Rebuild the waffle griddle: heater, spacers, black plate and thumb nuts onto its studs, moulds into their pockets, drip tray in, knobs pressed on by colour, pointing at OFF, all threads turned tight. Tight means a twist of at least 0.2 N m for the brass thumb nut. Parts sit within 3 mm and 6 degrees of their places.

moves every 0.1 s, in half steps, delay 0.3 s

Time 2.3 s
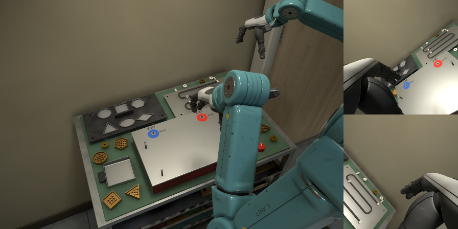C548 R562641457500600500447500585096t515488623i521606624m504606625e643612419 L519638369500600500553500415096t515512623i521394624m504394625e524634292

hold
B497504505
B490514517
B480527533
B472537544
B469540549
B471537546
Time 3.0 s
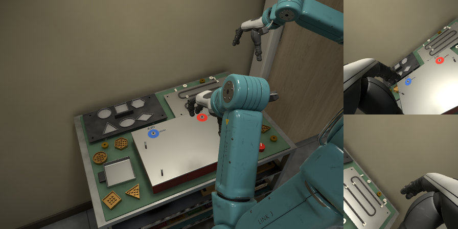C548 R556642452500600499445500583096t515488623i521606624m504606625e640612417 L517638363500600499555499417096t515512623i521394624m504394625e524634287

B478529535
B488516520
hold
hold
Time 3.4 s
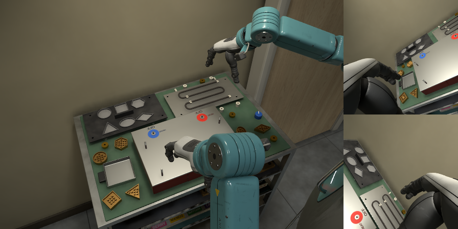C548 R531641422500600500434500575096t515488623i521606624m504606625e620612401 L505638328500600500566500425096t515512623i521394624m504394625e523634256

hold
hold
hold
hold
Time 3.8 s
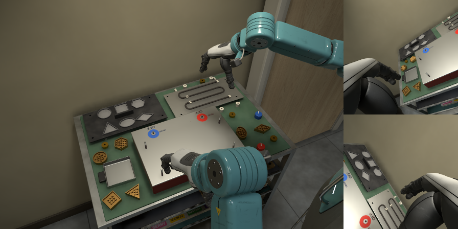C548 R529641419500600500432500573096t515488623i521606624m504606625e616612396 L504638324500600500568500427096t515512623i521394624m504394625e524634248

hold
hold
hold
hold
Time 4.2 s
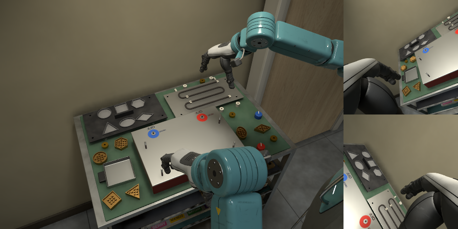C548 R529641418500600500432500573096t515488623i521606624m504606625e616612396 L504638324500600500568500427096t515512623i521394624m504394625e524634249

L487500505500506500500t500495501i500505501m500506500
L473500513500512500500t500489501i500511501m500511500
L453500518500520500500t500489501i500512501m500512500
L440500521500526500500t500487500i500512500m500512500
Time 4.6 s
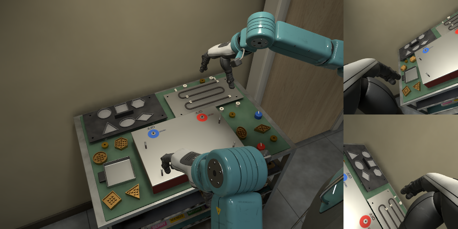C548 R529641418500600500432500573096t515488623i521606624m504606625e616612396 L504638324500600500568500426096t515512623i521394624m504394625e524634249

L430500525500530500500t500488500i500511500m500512500
L427500528500534500500t500494500i500503500m500502500
L425498529503534501500t501478499i500514500m500508500
L425498529503532501500t500498500i500502500m500503500
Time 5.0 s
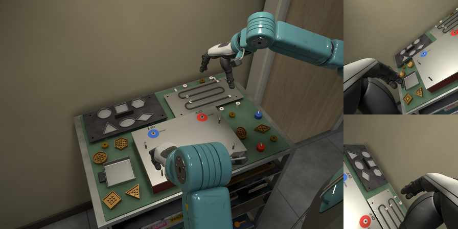C548 R529641418500600500432500573096t515488623i521606624m504606625e616612396 L493638328500600499555499417074t515498624i521409626m504408625e518631249

L431500526503530501500t500486499i500509499m500507499
L438500524500528500500t499507500i500496500m500501500
L451500519500522500500i500497500
L468500512501514502500
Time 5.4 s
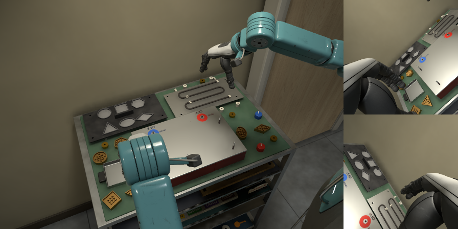C548 R529641418500600500432500573096t515488623i521606624m504606625e616612396 L477638334500600500533500406052t516485624i521419626m504415625e508625252

L485500506503508501500t500504500m500499500
hold
L500500500500500500500
hold
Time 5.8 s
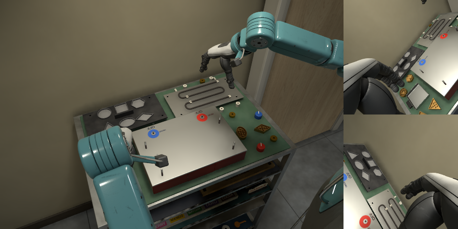C548 R529641418500600500432500573096t515488623i521606624m504606625e616612396 L468638337500600500519500402058t515489624i521416626m504416625e501620256

hold
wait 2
Re499504503 Le500508504
R500498500
Re497510503 Le493510505
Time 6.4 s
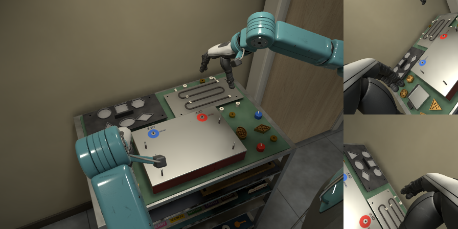C548 R529641418500600500432500573096t515488623i521606624m504606625e616612396 L468638337500600500519500402059t515490624i521416626m504416625e501620256

Re495512504 Le491510505
Re496516506 L500498500e491514505
Re496514506 Le490514506
Re494516507 Le490516506
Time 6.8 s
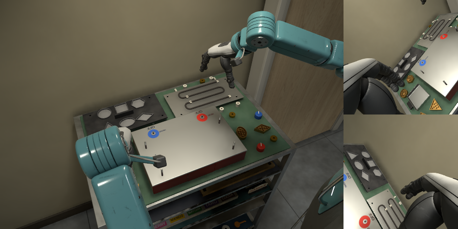C548 R529641418500600500432500573096t515488623i521606624m504606625e616613397 L468638337500600500519500402060t515490624i521416626m504416625e501621257

Re494516507 Le490518506
Re492518507 Le488518509
Re492520507 Le488520509
Re491520510 Le486520509
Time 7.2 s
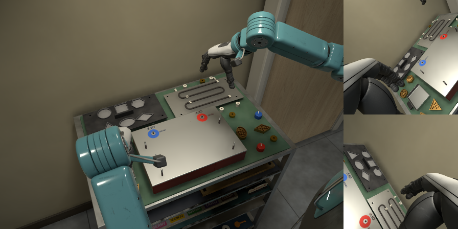C548 R529641418500600500432500573096t515488623i521606624m504606625e615617398 L468638337500600500519500402060t515490624i521416626m504416625e499624258

R500498500e489522511 Le485522510
Re489524511 Le483522513
Re487524511 Le483524513
Re487524511 Le482524515
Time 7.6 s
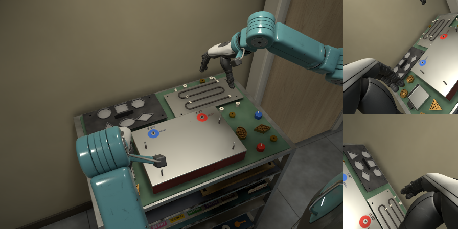C548 R529641418500600500432500573096t515488623i521606624m504606625e613621400 L468637337500600500519500402060t515490624i521416626m504416625e496628260

Re485524512 Le482524515
Re485524510 L500498500e480524516
Re483524511 Le480522516
Re483524511 Le481522518
